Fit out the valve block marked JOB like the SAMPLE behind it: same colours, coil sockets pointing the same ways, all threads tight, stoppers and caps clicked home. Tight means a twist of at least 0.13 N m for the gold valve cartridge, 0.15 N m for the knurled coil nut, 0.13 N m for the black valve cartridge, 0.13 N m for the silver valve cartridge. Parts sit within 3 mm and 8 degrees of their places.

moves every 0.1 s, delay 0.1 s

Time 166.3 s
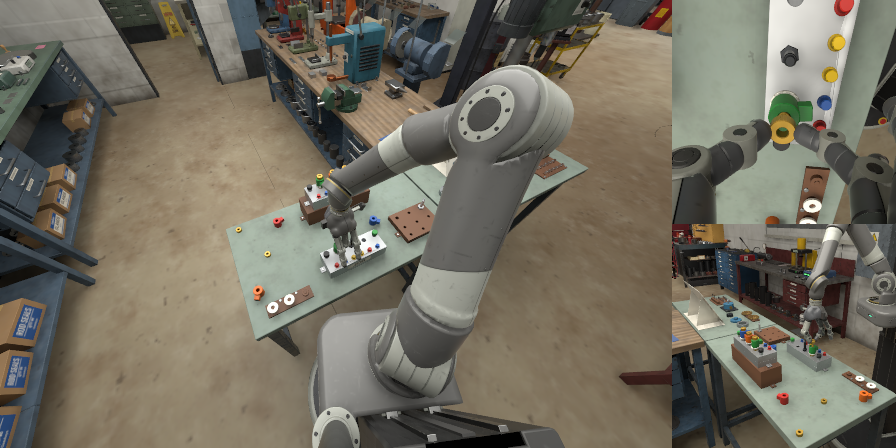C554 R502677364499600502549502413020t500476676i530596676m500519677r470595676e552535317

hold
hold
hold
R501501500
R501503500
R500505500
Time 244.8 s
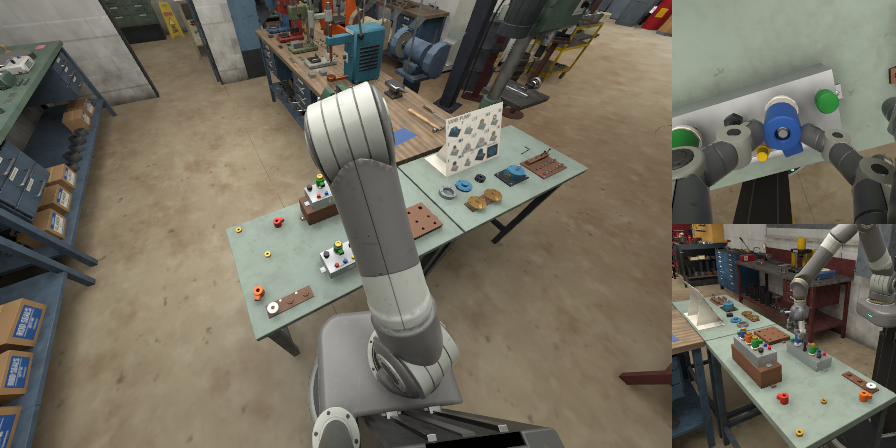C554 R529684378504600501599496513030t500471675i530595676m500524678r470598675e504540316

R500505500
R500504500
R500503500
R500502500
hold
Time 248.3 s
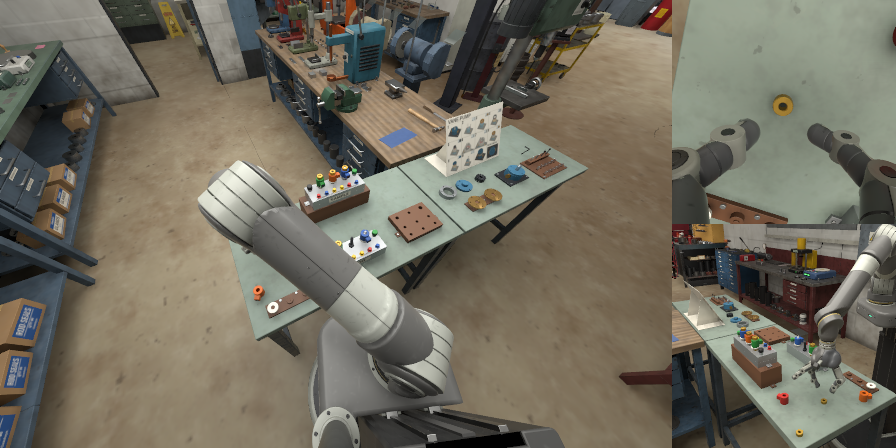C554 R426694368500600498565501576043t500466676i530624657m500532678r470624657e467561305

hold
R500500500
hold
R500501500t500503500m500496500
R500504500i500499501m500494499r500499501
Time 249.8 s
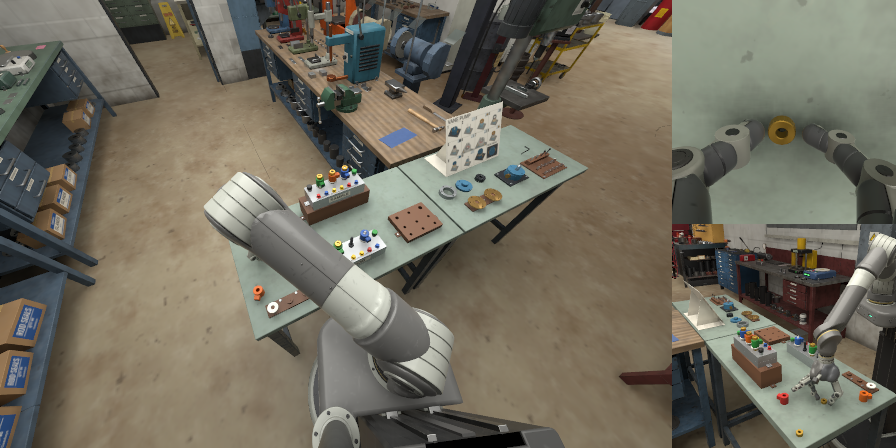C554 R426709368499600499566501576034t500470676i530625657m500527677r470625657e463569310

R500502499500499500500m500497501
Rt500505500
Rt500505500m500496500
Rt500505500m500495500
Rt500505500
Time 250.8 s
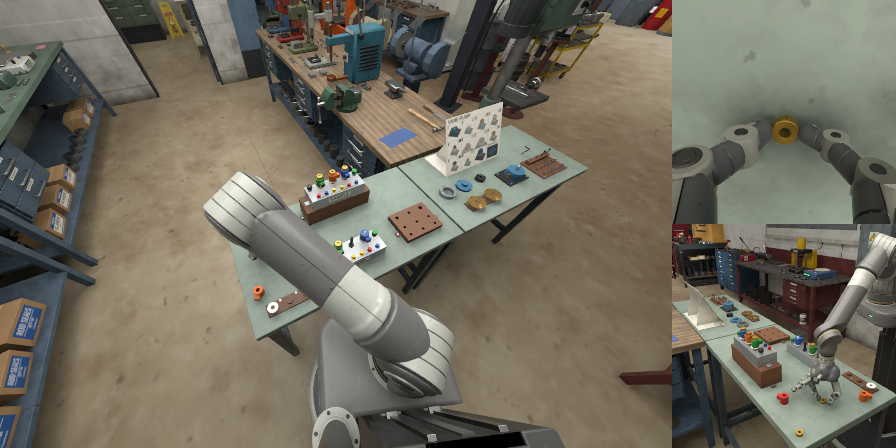C554 R426709368499600499564501577022t500477676i530624658m500522678r470623658e463569310

R502490500500499500500t500510496i500492507m500486495r500492506
R507476501500495500500i500492506r500492506
R516466501500490500500t500510497i500492506r500492506
R530463503500482500500r500492505
R543466505500475500500i500498501r500492505
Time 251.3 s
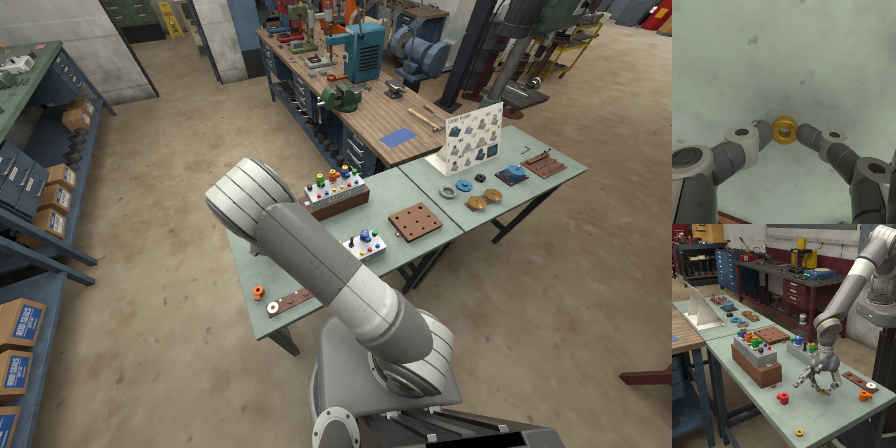C554 R431697368499600499555501584020t500478676i530609670m500521677r470611668e468562308

R551473506499470500500r500492505
R555479506499467499500r500492505
R556483506500466499500i500497502r500492504
R556485505500466499500i500495503r500495502
R556486505499465499500
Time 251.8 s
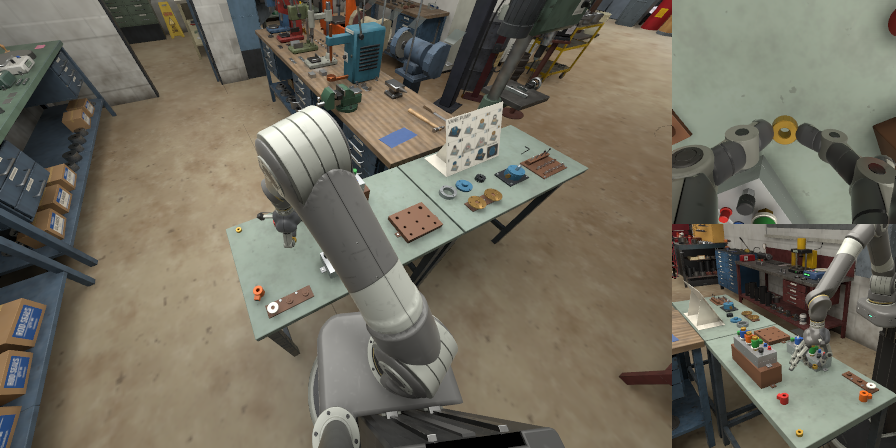C554 R460685371499600500497500600020t500478676i530606671m500521677r470599675e489544311

R556486506499465499500i500498501r500497501e535484503
R556486506499466499500i500498501
R557486506500466499500
R557486506500466499500
R556486506499466499500i500498501
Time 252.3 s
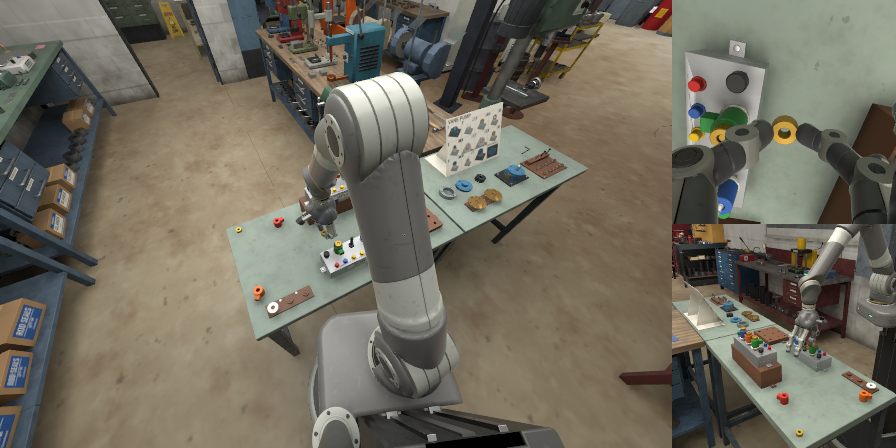C554 R491677374500600500436501576020t500478676i530602673m500521677r470595676e510535312

R556487506499466499500
R556489506500466500500
R553494505500468500500
R546500505500472499500
R533509503500479499500
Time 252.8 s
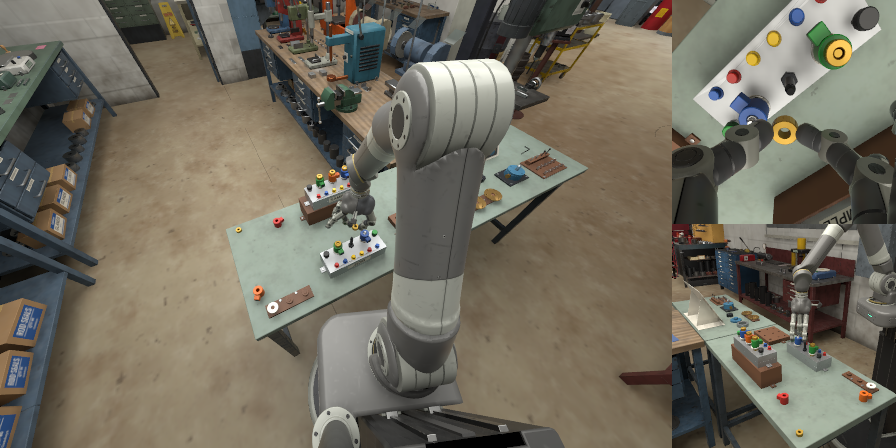C554 R521672377501600500403501523020t500478676i530601674m500521677r470595676e529530310

R520515502500487499500
R509513501500494499500
R502508500
R500504500
R500501500
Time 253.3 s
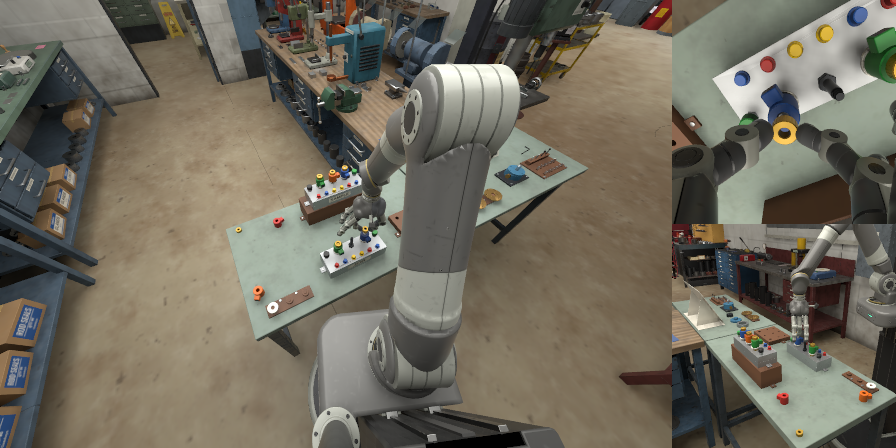C554 R529678378501600500400501506020t500478676i530601674m500521677r470595676e534532315

hold
hold
hold
R501501499
R502502499
R501503500
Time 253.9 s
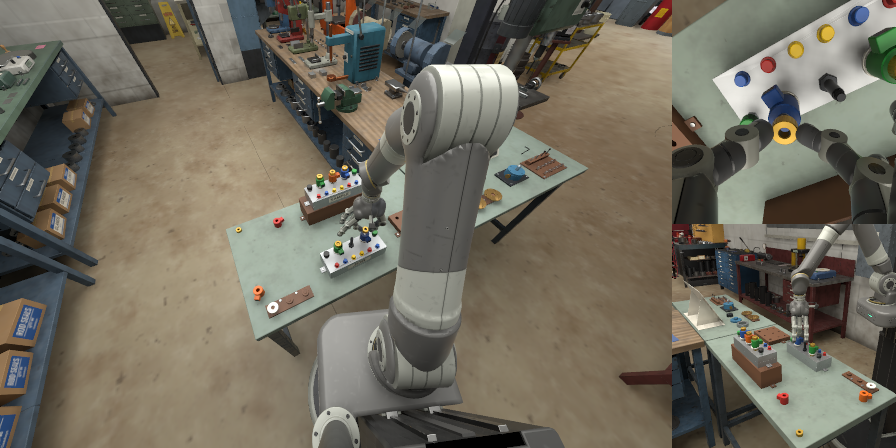C554 R529678378502600500400502506020t500478676i530601674m500521677r470595676e534533315

R500504500
R500504500
R500504500
R500504500
R500503500
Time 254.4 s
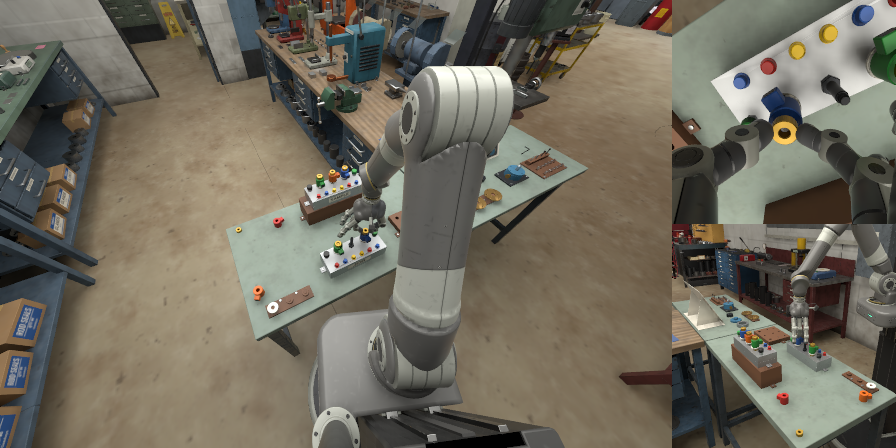C554 R529680378502600500400502506020t500478676i530601674m500521677r470595676e534534316

hold
hold
R500500500500500501500t500505498i500499500m500493498
R500500500500500502500t500499500i500499500m500499500
Rt500498500i500501500m500501500
R499501500t500497500m500503500
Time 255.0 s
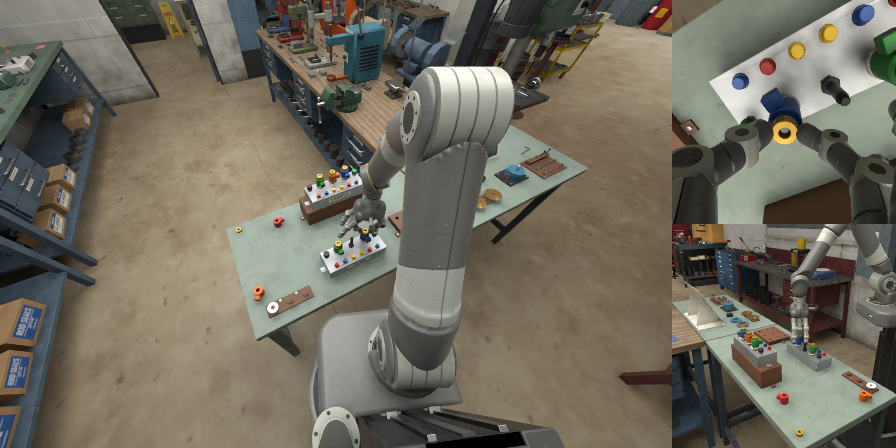C554 R529681378500600500400500506021t500477676i530599674m500522678r470595676e534534317

R499502500t500497500m500504500
Ri500499500m500503500
Rt500498500m500501500
Rt500499500
Rt500498500i500511494r500512494
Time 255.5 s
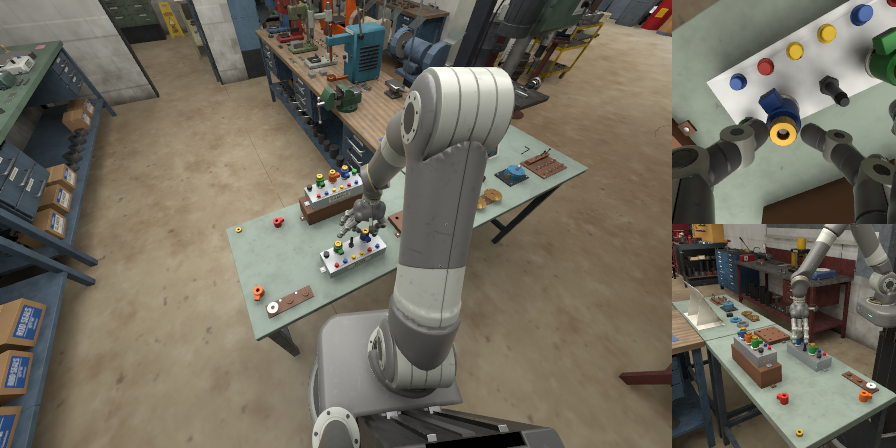C554 R529681378500600500400500506029t500473676i530600674m500526678r470595676e534534317

Ri500516490r500520489
Rt500505500i500521484m500496500r500527482
R500500500500501500500i500514488m500495500
Rm500495500
R500500500500503500500t500500499m500495500
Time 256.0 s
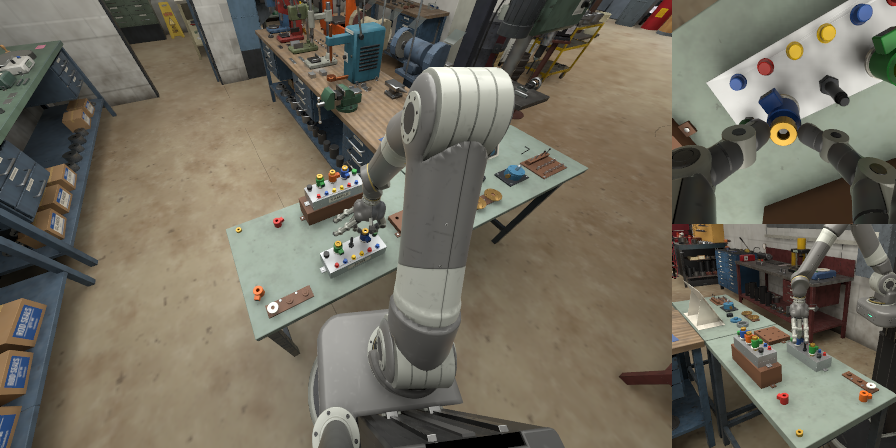C554 R529681378500600500400500507024t500476676i530618663m500522678r470622659e534534317

R500500500500508500500t500503499m500497499
R500500500500518500500t500508497i500503497m500491496r500496503
R500500500500528500500t500512496i500499501m500484494r500493506
R500500500500541500500t500513495i500495504m500483493r500492506
R500500500500551500500t500512496i500494504m500483493r500492506
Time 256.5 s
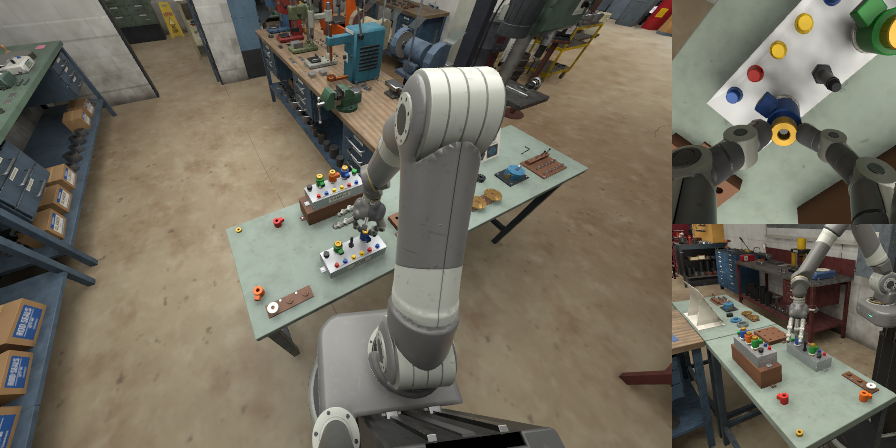C554 R529681378500600500409500541020t500477675i530617664m500520678r470619661e532534317

R500500500500555500500i500494504r500492506e480501499
R500500500500555500500i500494504r500492505
R500500500500555500500i500492505r500492505
R500500500500555500500i500492505r500492505
R500500500500555500500r500492505
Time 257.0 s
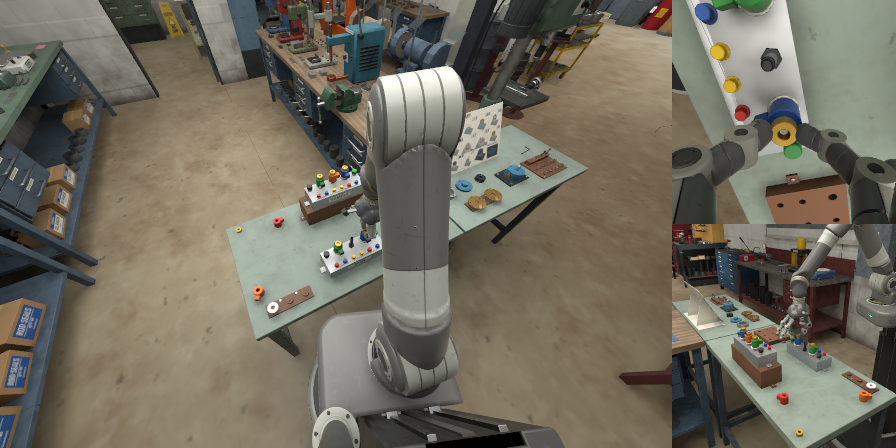C554 R529681378500600500491500600020t500477675i530606671m500520677r470607669e523535317

R500500500500555500500i500496502r500492504
R500500500500555500500r500492504
R500500500500555500500e476506498
R500500499500555500500i500497501r500496502
R500500499500555500500
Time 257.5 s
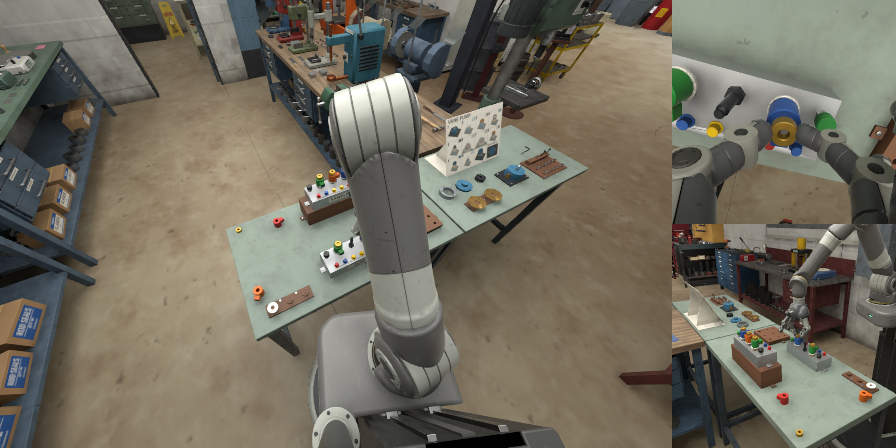C554 R529681378500600500583500555020t500477675i530601674m500520677r470596675e511537316

R500500500500555500500i500497501
R500500500500555500500i500496502
R500500499500555500500
R500500500500555500500
R500500500500555500500
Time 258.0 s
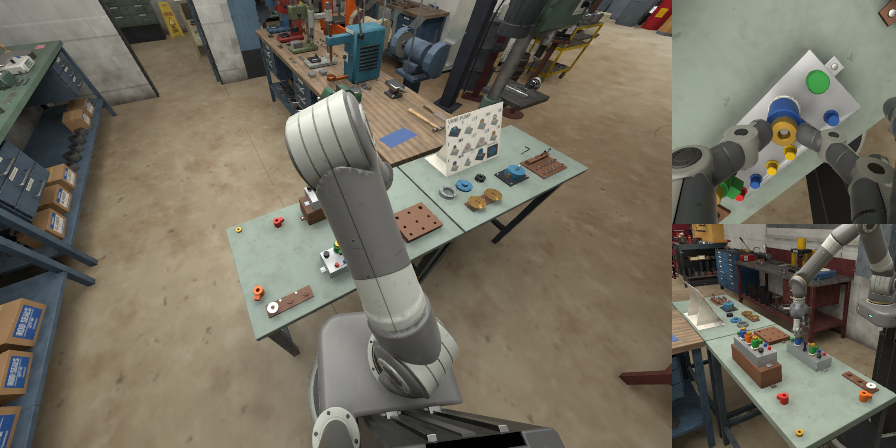C554 R529681378500600500588500453020t500478675i530595676m500520677r470595676e498542316

R500500499500555500500
R500500499500555500500
R500500500499555500500
R500500500499555500500
R500500500500553499500
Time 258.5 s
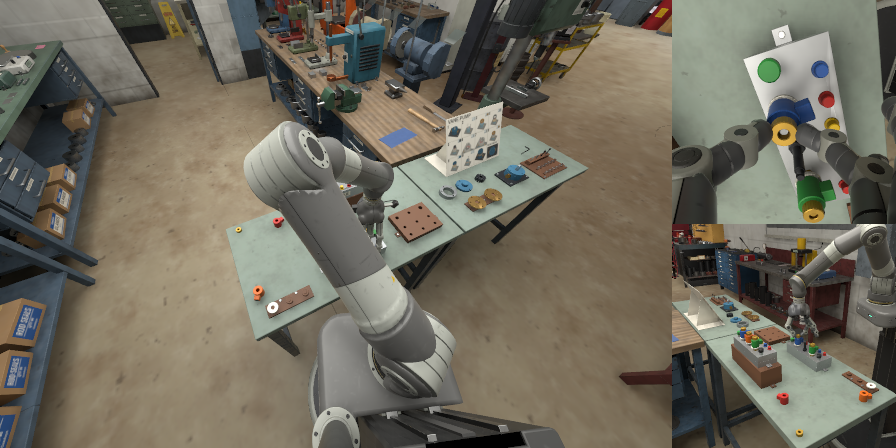C554 R529681378499600500501500400020t500477675i530595677m500520677r470595676e483552315

R500500500500543499500
R500500500500530500500
R500500500500516500500
hold
hold
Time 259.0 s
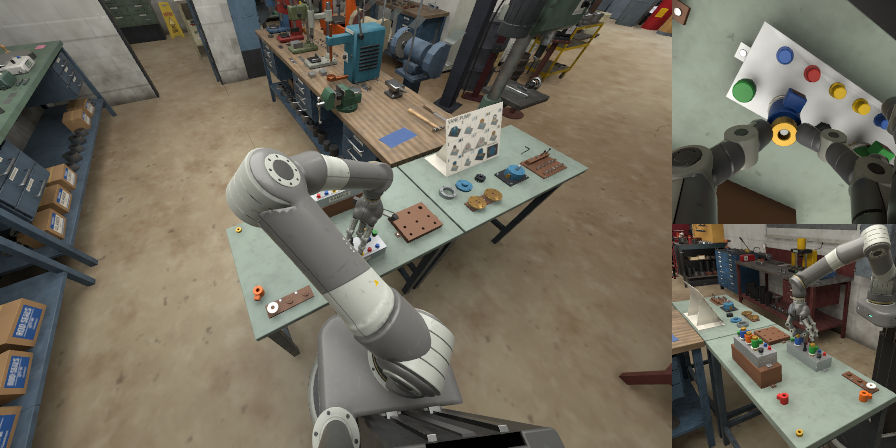C554 R529681378500600500444500417020t500478675i530595677m500520677r470595676e472562315

Rt500509497m500487495
R500500500500498500500t500503499m500495499
R500500500500495500500t500499500m500501500
R500500500500490501500t500498500m500502500
R500500500500479500500t500497500m500503500
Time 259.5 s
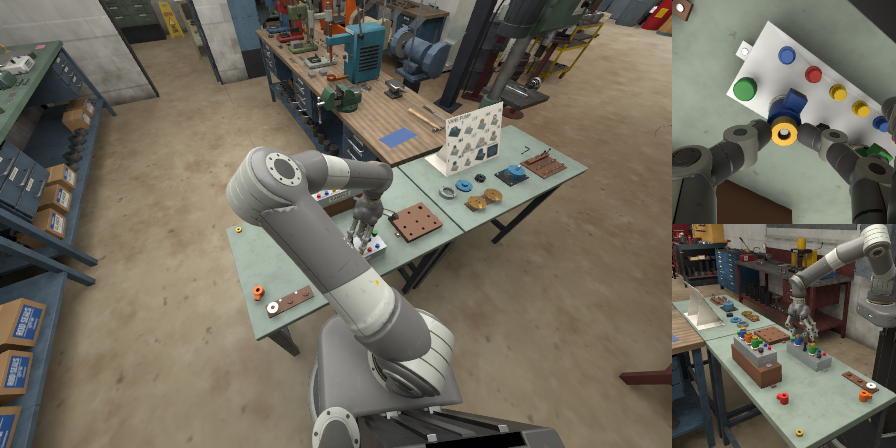C554 R529681378500600500449500414023t500476676i530595677m500522678r470595676e472562315

R500500499500468500500t500497500
R500500499500458500500
R501499500500451500500
R500499500500448500500t500499500i500514493m500501500r500513493
R500500500500448500500t500499500i500518490r500520489
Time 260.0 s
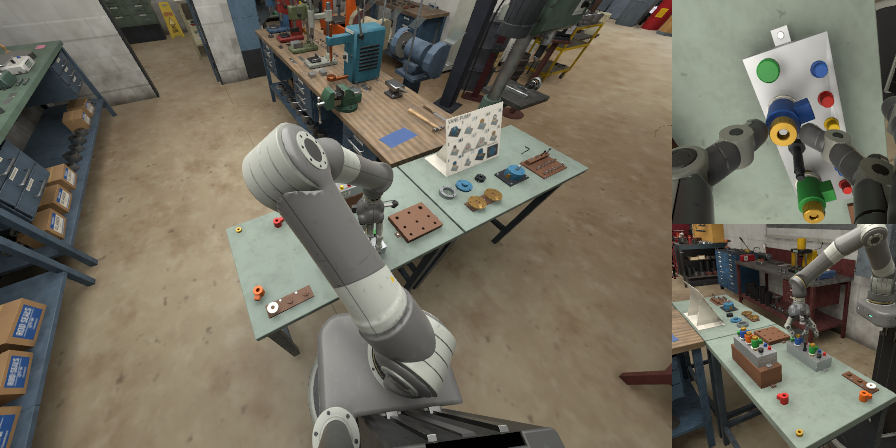C554 R529681378500600500521500402028t500473676i530595676m500524678r470595676e482552315

R500500500500448500500i500516490m500501500r500520488
R500499500500448500500i500513491m500501500r500515489
R500499500500448500500i500513490r500511492
R500500500500448500500i500510492
R500500500500448500500i500506495r500504496
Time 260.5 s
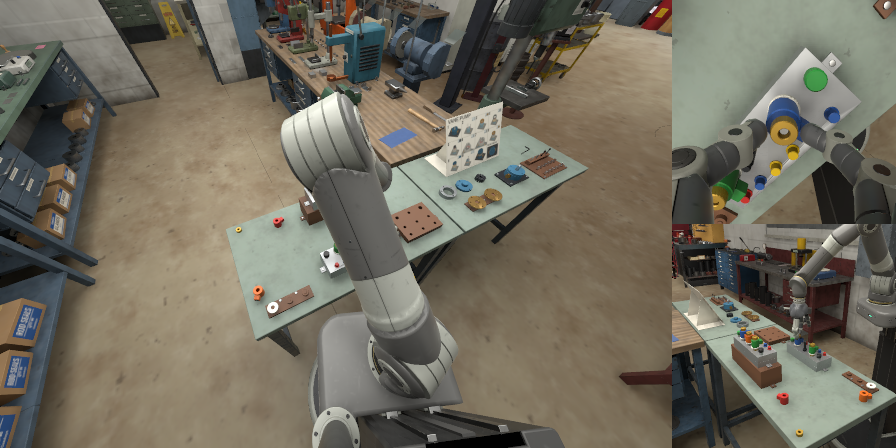C554 R529681378500600500594500467030t500472676i530620661m500526678r470621660e497542316

R500499500500448501500i500503497r500502498
R500499500500448501500
R501500500500448500500
R501500500500448500500i500504496
R500500500500448500500i500505496
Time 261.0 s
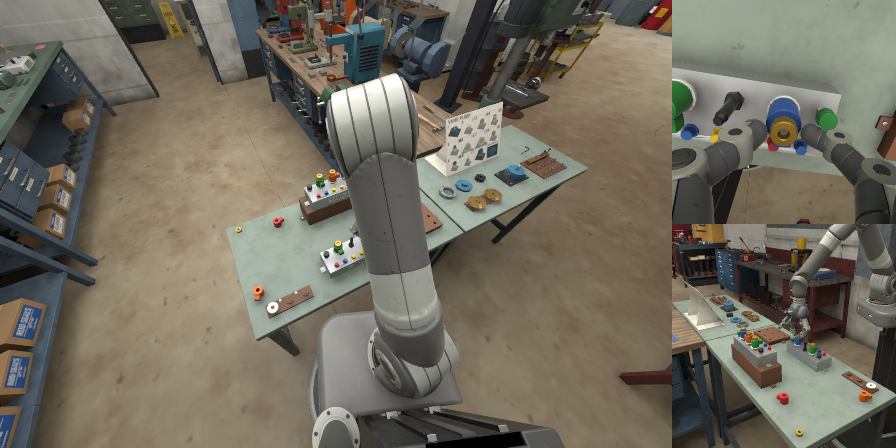C554 R529681378500600500578500563031t500472676i530621661m500526678r470624657e511537316

R500500500500448500500e515496501
R500500499500448500500i500503497
R499499500500448500500
R501499500500448500500
R501500500500448500500
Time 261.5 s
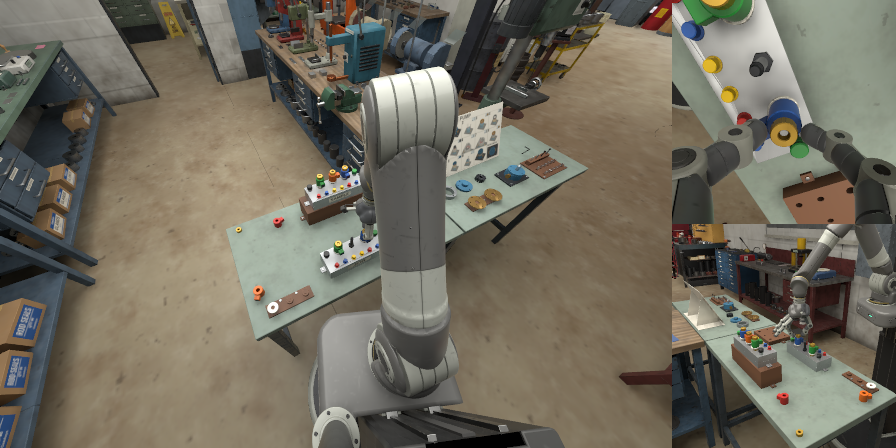C554 R529681378500600501487499599031t500472676i530625657m500526678r470624657e521535317

R500500500500448500500
R500500500500448500500
R500500500500450500500
R500500500500459500500
R500500500500471500500
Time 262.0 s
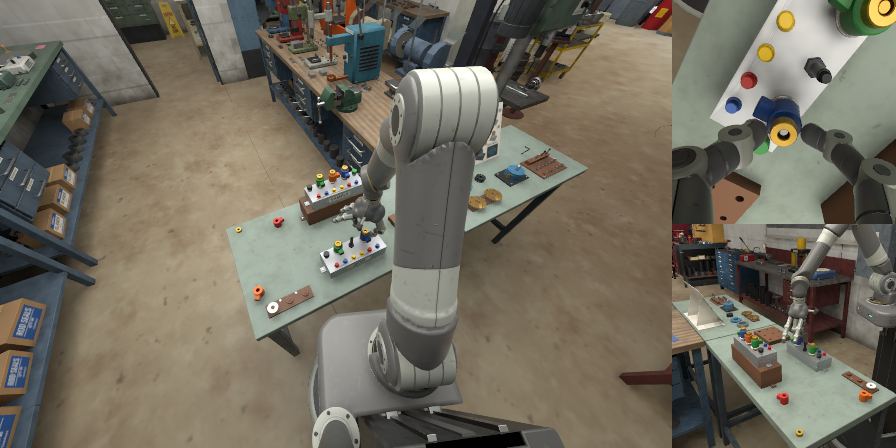C554 R529681378500600500410500544031t500472676i530625656m500526678r470624657e530534317

R500500500500485500500
hold
hold
Rt500504500m500496500
R500500500500502500500t500505500m500495500
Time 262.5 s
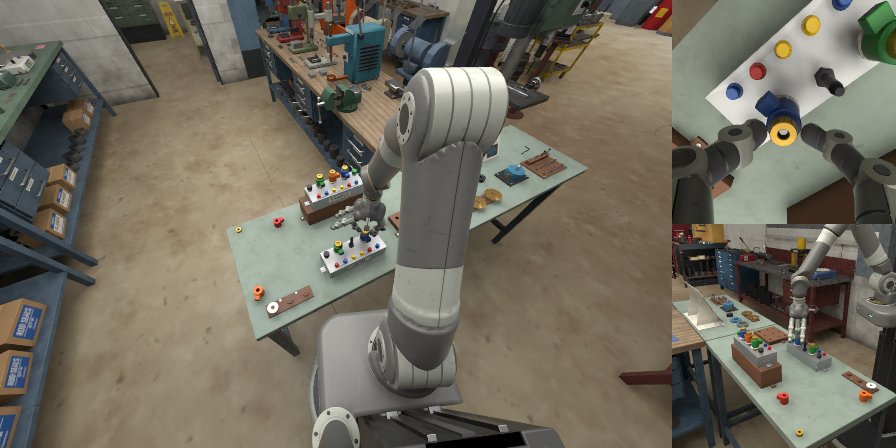C554 R529681378500600500403500525030t500472676i530625656m500526678r470624657e533534317

R500500500500504500500t500505500
R500500500500507500500t500501500m500495500
R500500500500517500500t500502499i500499501m500496499
R500500500500529500500t500507497i500494505m500490496r500496504
R500500500499540500500t500512496i500493506m500484494r500493506
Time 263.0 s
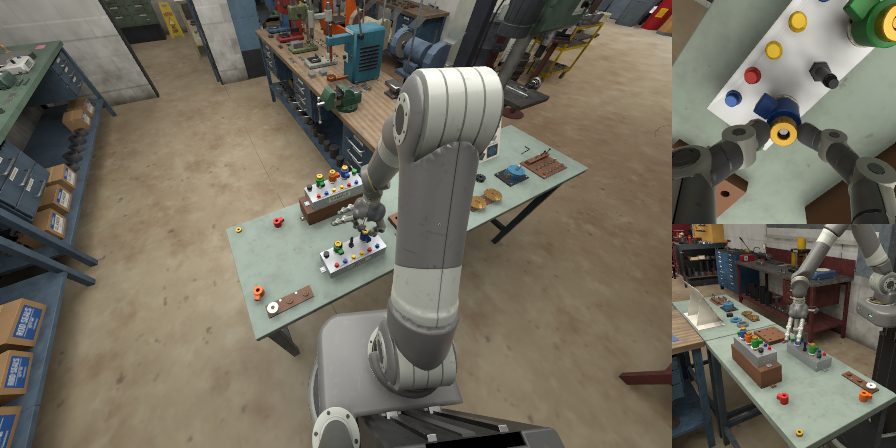C554 R529681378500600500411500545023t500476676i530625657m500521678r470624657e532534317

R500500500499549500500t500512496i500493506m500483493r500493506
R500499500500552500500i500492506r500492506e479501498
R500499499500553500500t500512496i500492506r500492506
R500500499500553500500i500492506m500483494r500492506
R500500500500553500500t500511496i500492505r500492505
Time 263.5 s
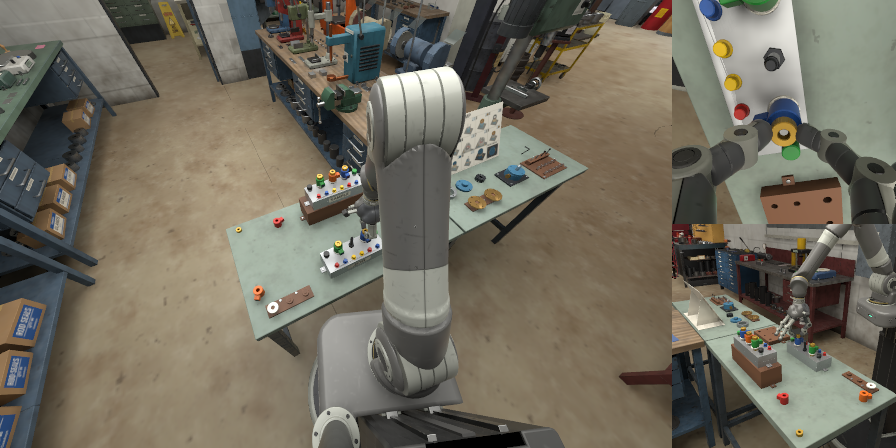C554 R529682378500600500486500599020t500477675i530613666m500520677r470613666e523535317

R500499500500553499500i500492505r500492505
R500499500500552499500i500492505r500492505
R500500500500552500500i500492504r500492505
R500500500500553500500
R500500500500553500500
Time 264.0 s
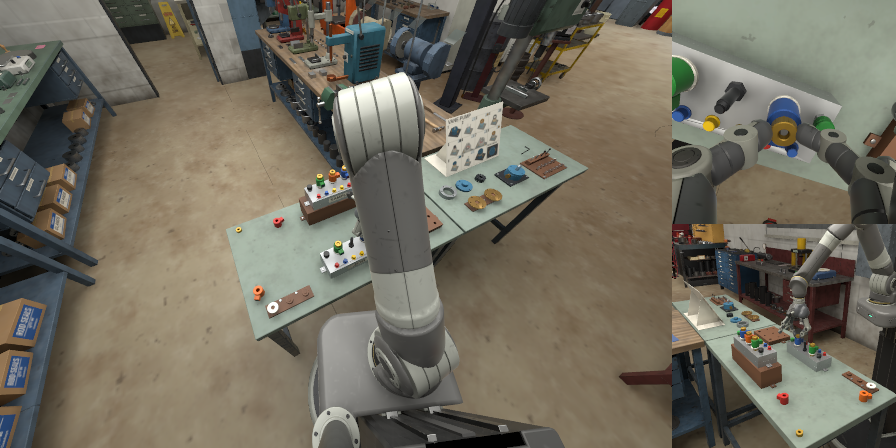C554 R529682378500600500577500564020t500477675i530600674m500520678r470601674e512537317

R500500500500553500500i500496502r500499500
R500500499500553500500
R500500500500553500500
R500500500500553500500r500497501e471513498
R500500500500552500500
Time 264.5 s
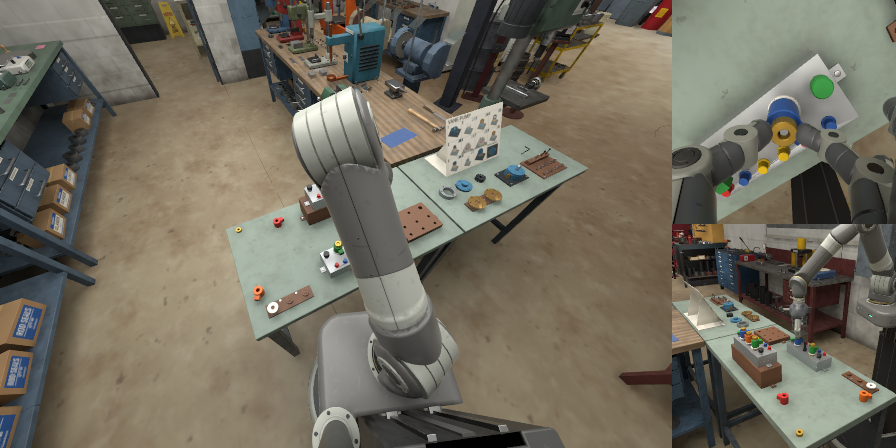C554 R529682378500600500594500466020t500477675i530595676m500520678r470599675e500541316

R500500500500552499500
R500500500500553500500
R500500500500553500500
R500500500500553500500
R500500500500552500500
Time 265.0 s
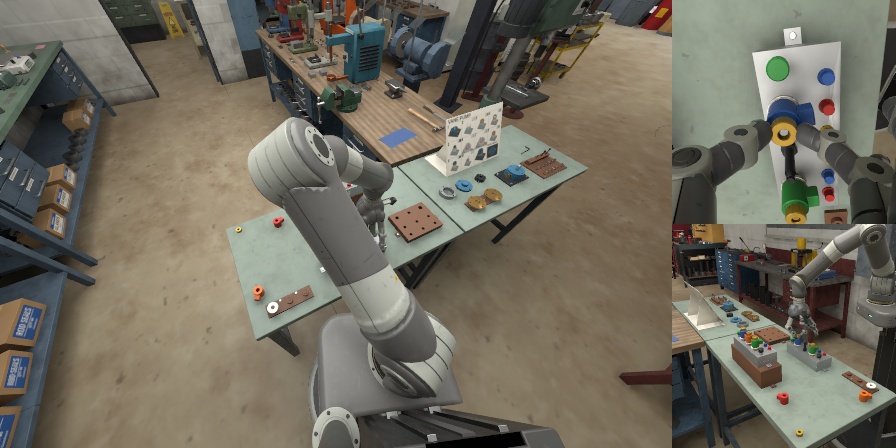C554 R529682378500600500520500402020t500477675i530595676m500520678r470596676e484551316

R500500500500550500500
R500500500500541500500
R500500500500530500500
R500500500500516500500
hold
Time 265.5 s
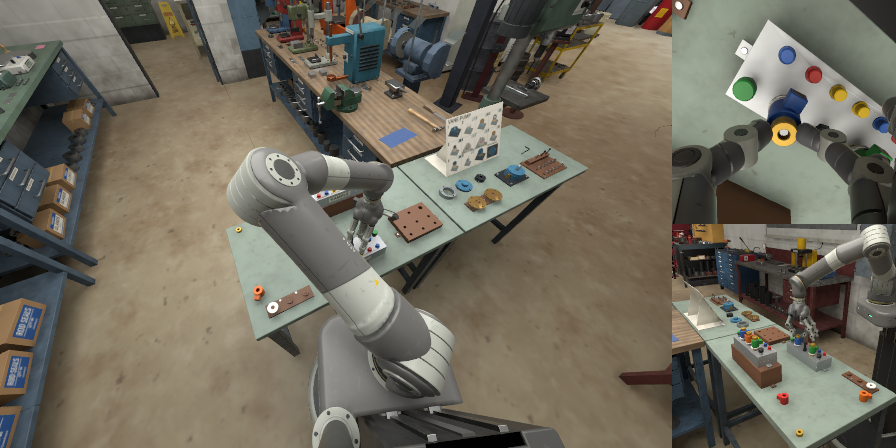C554 R529682378500600500446500416020t500477675i530595676m500520678r470596676e472562315

hold
Rt500508497m500487495r500499500
R500499500500498500500t500503499m500495498
R500499500500495500500t500499500m500501500r500501500
R500500500500491500500t500498500m500502500r500501500
R500500500500480500500t500497500m500503500
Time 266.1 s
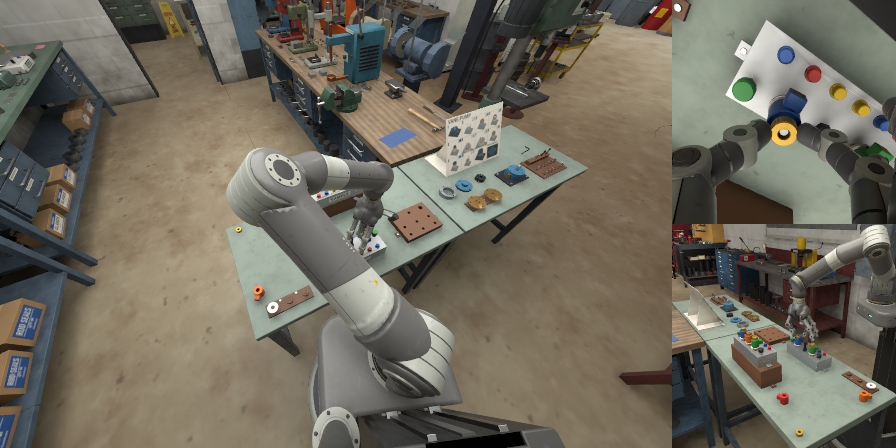C554 R529682378500600500448500415022t500476676i530595676m500522678r470595676e472562315

R500500499500468500500t500497500
R501500499500457500500
R501499500500450500500i500508496m500502500r500508496
R500499500500448500500t500499500i500517491r500517490
R500500500500448500500i500520487r500517490
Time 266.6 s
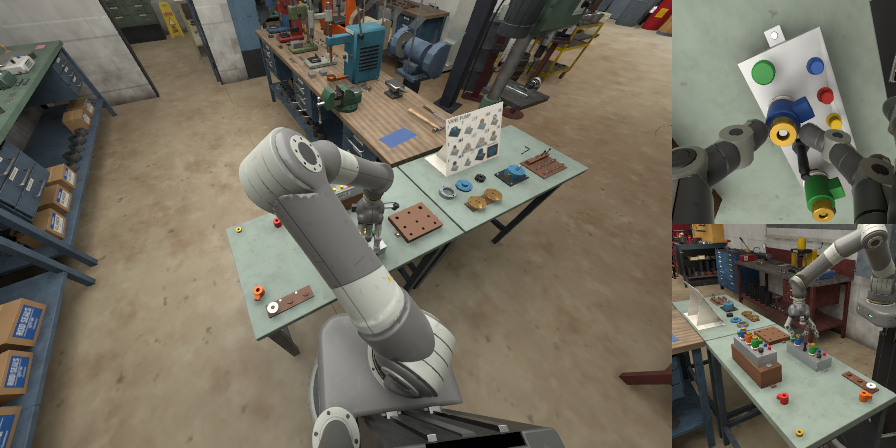C554 R529682378500600500512500401029t500473676i530597676m500525678r470598675e482553316

R500500500501448500500t500499500i500518487r500516489
R500499500501448500500i500512491r500513490
R500499500500448500500i500509493
R500499500500448500500r500506495
R500500500500448500500
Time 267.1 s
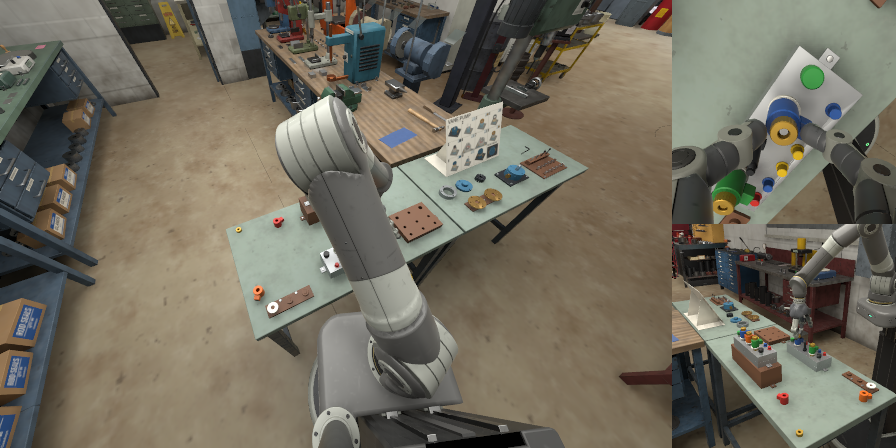C554 R529682378500600500591500458031t500472676i530623659m500526678r470622660e496543316

R500500500500448500500i500503497
R500499500500448500500
R500499500500448500500
R500500500500448500500
R501500499499448500500
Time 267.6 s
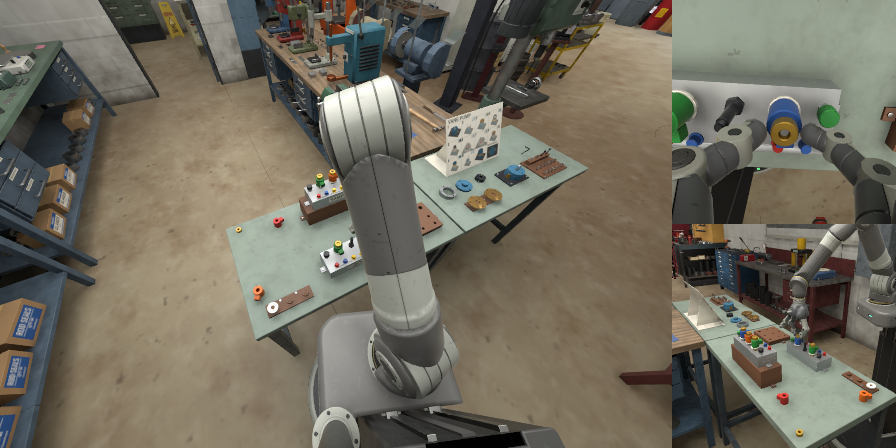C554 R529682378500600500583500555031t500472676i530622659m500526678r470624657e510537316

R500500500499449500500
R500500500500449500500
R500500500500448500500
R501499500500448500500
R501500500500448500500
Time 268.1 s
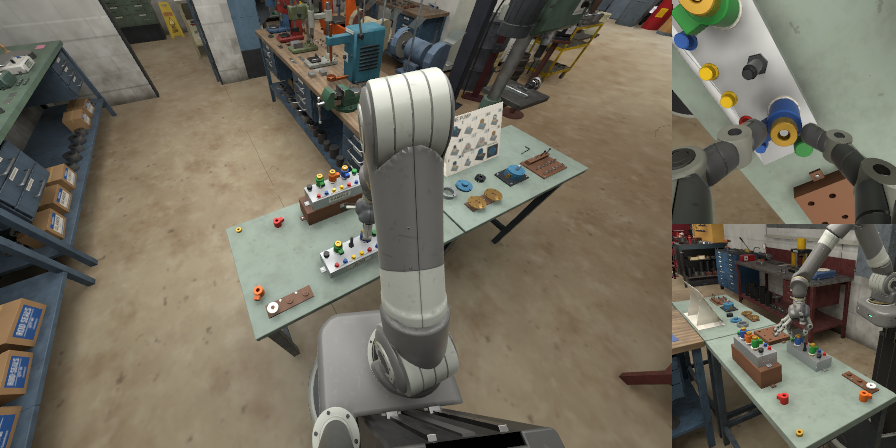C554 R529682378500600500497500600031t500472676i530622659m500526678r470624657e521535317

R500500499500448500500
R500500500499448500500
R500500500499450500500e513500502
R500500500500459500500
R500500500500471500500
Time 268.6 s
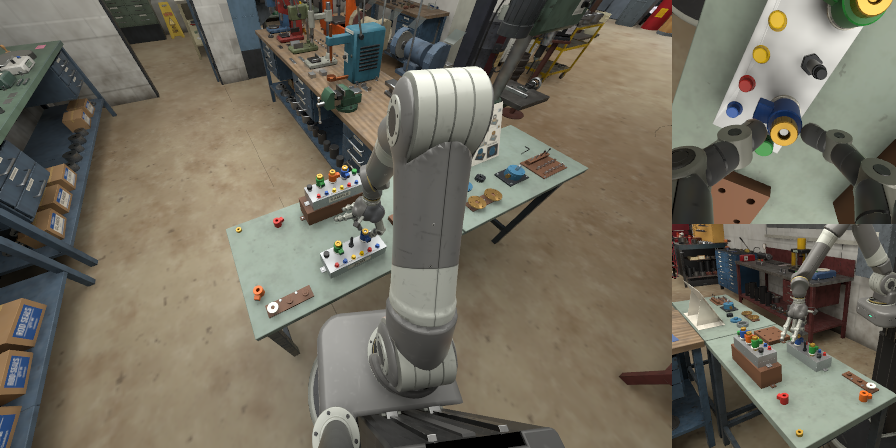C554 R529682378500600500414500551031t500472676i530622659m500526678r470624657e530534317

R500500500500485500500
R500500500500496501500
hold
R500500500500500500500
R500500500
